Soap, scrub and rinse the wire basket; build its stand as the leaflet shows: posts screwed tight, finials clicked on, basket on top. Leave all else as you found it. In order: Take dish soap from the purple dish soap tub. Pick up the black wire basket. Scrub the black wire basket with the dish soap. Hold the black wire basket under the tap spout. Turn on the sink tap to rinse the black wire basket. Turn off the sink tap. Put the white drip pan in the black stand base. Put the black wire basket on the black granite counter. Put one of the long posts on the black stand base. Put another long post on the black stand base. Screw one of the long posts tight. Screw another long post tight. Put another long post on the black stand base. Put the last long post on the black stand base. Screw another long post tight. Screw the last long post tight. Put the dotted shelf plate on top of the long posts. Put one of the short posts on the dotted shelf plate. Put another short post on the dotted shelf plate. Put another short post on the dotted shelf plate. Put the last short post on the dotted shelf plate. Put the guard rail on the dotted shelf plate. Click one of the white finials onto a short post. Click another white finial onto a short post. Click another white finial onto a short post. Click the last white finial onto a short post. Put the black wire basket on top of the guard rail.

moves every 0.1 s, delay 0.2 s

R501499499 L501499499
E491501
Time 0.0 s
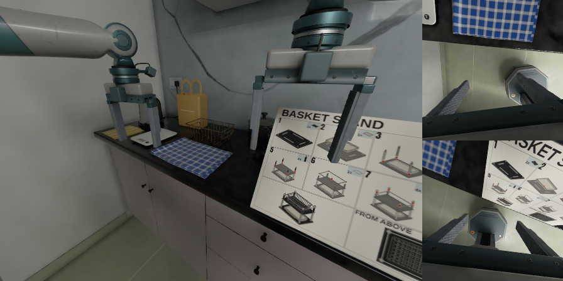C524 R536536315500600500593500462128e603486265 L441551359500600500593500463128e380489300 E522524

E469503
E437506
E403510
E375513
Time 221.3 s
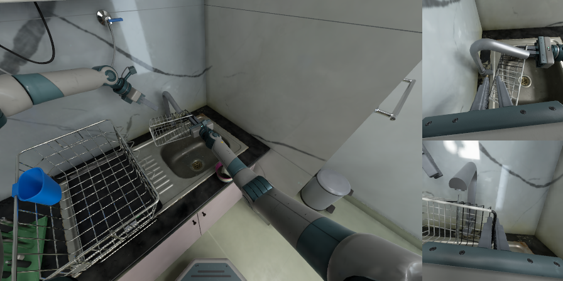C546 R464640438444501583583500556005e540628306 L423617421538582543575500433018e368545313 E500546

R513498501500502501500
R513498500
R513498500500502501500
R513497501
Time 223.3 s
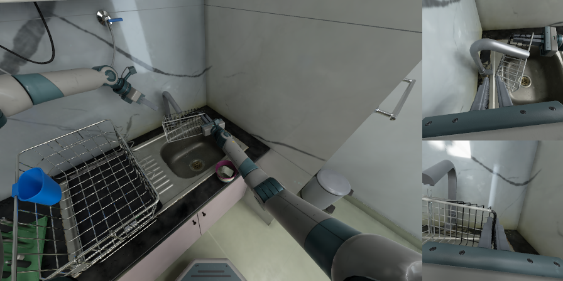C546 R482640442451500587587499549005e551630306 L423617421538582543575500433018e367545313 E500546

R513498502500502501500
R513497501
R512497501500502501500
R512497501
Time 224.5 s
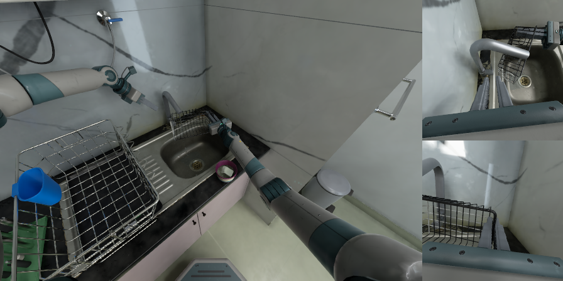C546 R493640445455500589589500545005e556631306 L423618422539581543575500433018e368546314 E500546

R512498501 L522540526506500495500
R512498501 L525544530507500494500
R513498501500501501500 L525547530507500494500
R513497501500501500500 L524544529507499495500
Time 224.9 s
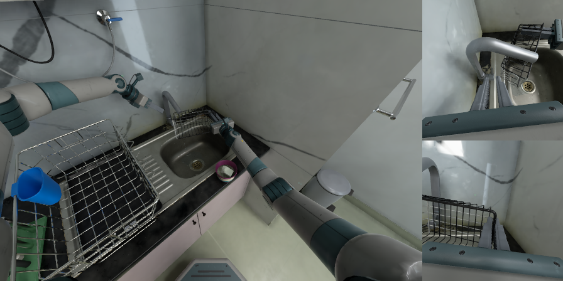C546 R497640446456500590590500544005e558630306 L429629430543577547574500433018e374555319 E500546

R512497501 L523540526506499496500
R509497500500501501500 L521533522
R505497499500501501500 L518528518
L516522515
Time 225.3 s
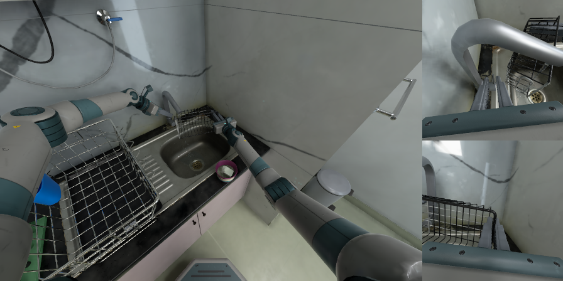C546 R500640447457500590590500543005e560630306 L437643439547572551574500433018e385570324 E500546

L513518512
L510511507
L505505503
hold
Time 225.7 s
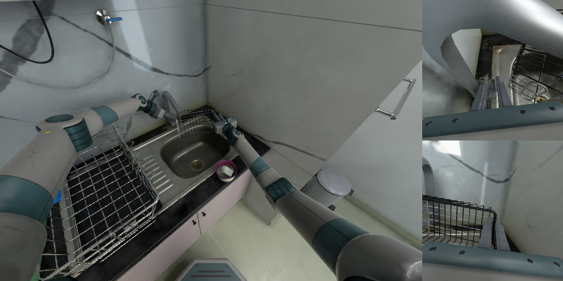C546 R501640447458500591591500542005e560630306 L441650444547571552574500433018e395577328 E500546

hold
hold
hold
hold
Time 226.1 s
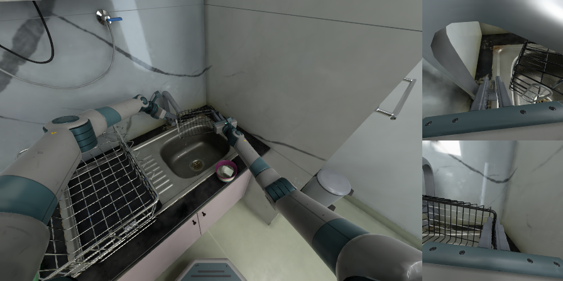C546 R501640447458500591591500542005e560630306 L441651445547571552575500434018e396578328 E500546

hold
hold
hold
L501498498500500500482
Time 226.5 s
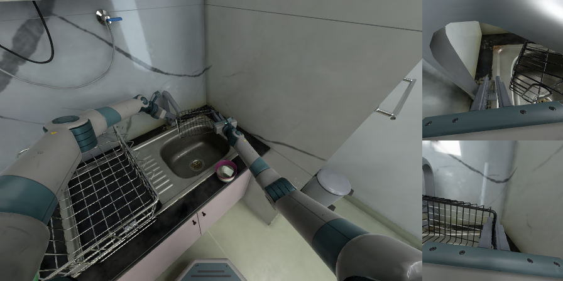C546 R501640447458500591591500542005e560630306 L441651445546571552575500434018e396578328 E500546

hold
hold
hold
hold
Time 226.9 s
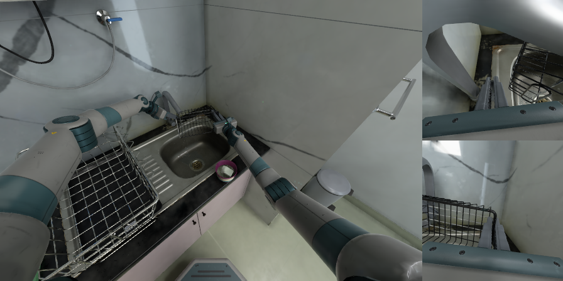C546 R501639447458500591591500542005e560630306 L442651445546571552574501433008e396578328 E500546

hold
hold
L498497497498499500500
L495496495496499502500
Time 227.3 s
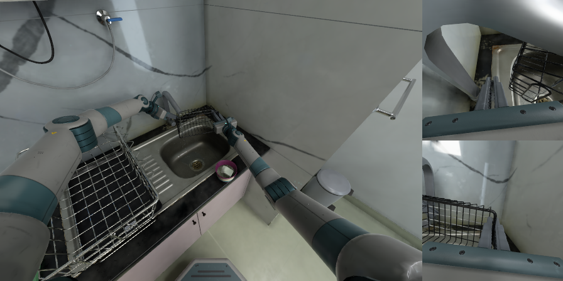C546 R501639447458500591591500542005e560630306 L442651445546571552574501433007e396578328 E500546

L492495492494499504500
L489494490492498505500
L487494488492498505500
L485495486492498504500
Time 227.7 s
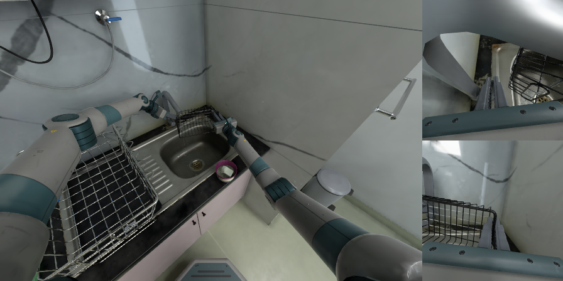C546 R501640446458500591591500542005e560630305 L441651443544575550573502432007e396575328 E500546

L485497487494497505500
L484498487494498504500
L487499488
L488500490496499502500
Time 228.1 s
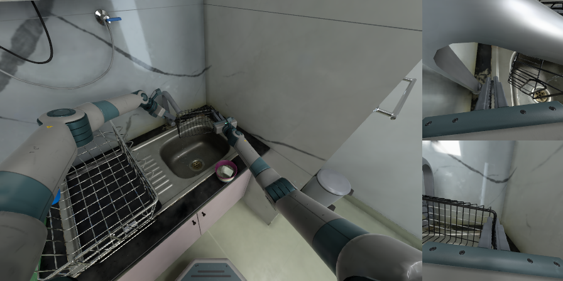C546 R501640446458500591591500542005e560630305 L438650441540579546574501433007e395572329 E500546

L490500491
hold
hold
L500499500502500499500
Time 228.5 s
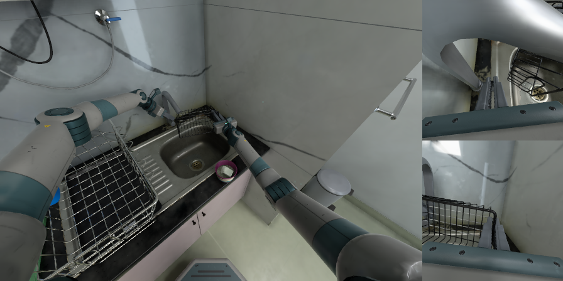C546 R500640446458500591591500542005e560630305 L437650440540580544574500433007e394571328 E500546

L508499506506500495500
L512500510508500493500
L514501513510499492500
L515503514509500492500
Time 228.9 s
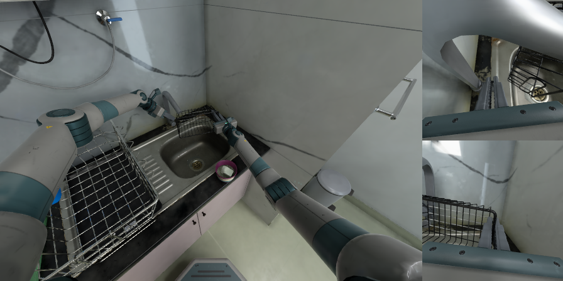C546 R501639447458500591591500542005e560631307 L438650442542578547574500433007e395574330 E500546

L515505514507500493500
L512505512504498495500
hold
hold
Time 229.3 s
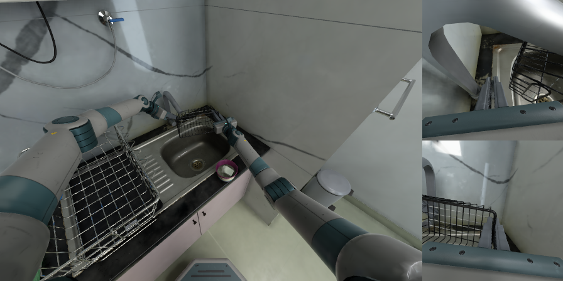C546 R501639447458500591591500542005e559630307 L442651445548571552573501432007e397579329 E500546

hold
hold
hold
hold
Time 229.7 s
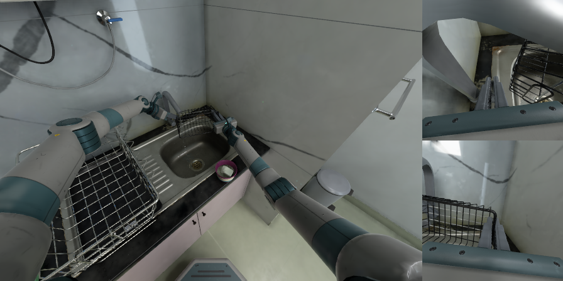C546 R501639447458500591591500542005e560630307 L443651446547570553574502432008e398580329 E500546

hold
hold
L502499501500499498510
hold
